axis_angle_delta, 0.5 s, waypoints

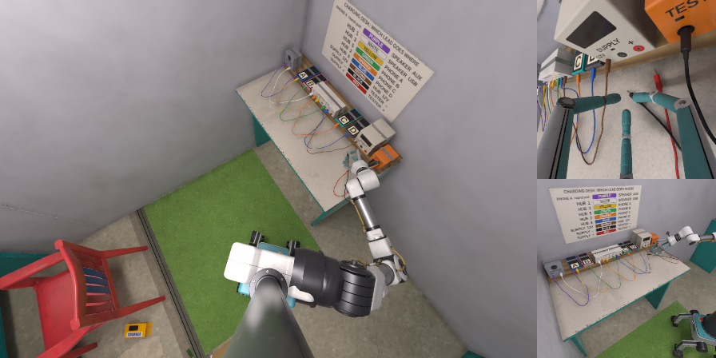R 682 -308 53, 75 13 -65, -64 -11 -76, 22, tips 0 -17 200, 16 9 200, -15 9 200. Base. Camera 28 -6 1142, 35 10 -93, 24 -97 -1

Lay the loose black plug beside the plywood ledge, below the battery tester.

position: 2.1 0.3 -4.1; rotation: 0.00 -0.41 0.91 0.1; gripper: 1.6; thumb: 0.0 0.4 0.0; index: -0.4 -0.2 0.0; middle: 0.4 -0.2 0.0
